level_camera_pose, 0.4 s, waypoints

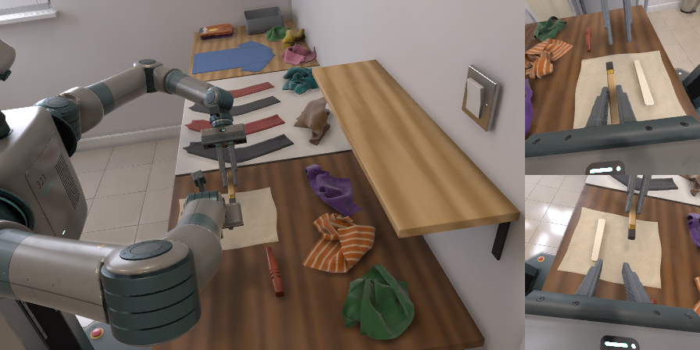R -186 697 811, -7 74 67, 99 -1 12, 43. L -169 692 991, 8 66 -75, -99 0 -11, 17. Base. Camera 1528, -6 56 82, 99 11 0
R453674453493574567599499512043 L458673498508566425401500489017 B500500500

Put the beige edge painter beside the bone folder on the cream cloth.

R469674436492581558599500514047 L446676491507566425400500490011
